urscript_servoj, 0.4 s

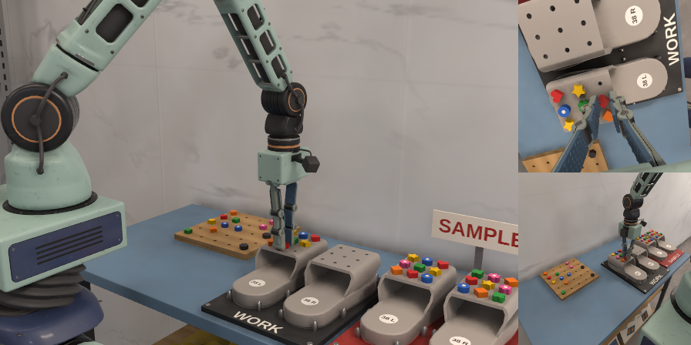R joints 42 35 18 115 -21 33 81, 418 -197 111, -1 -1 -100, -100 0 1, 18. Torso joints 418. Base. Camera -497 -849 536, 76 60 -25, 61 -79 -1
servoj([0.7273, 0.6139, 0.3197, 2.0127, -0.3588, 0.5741, 1.4172])
rq_move(222)
set_torso([0.418])
set_base([0.000, 0.000, 0.0000])

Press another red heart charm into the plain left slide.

servoj([0.7367, 0.6128, 0.3252, 2.0144, -0.3503, 0.5743, 1.4055])
rq_move(194)
set_torso([0.417])
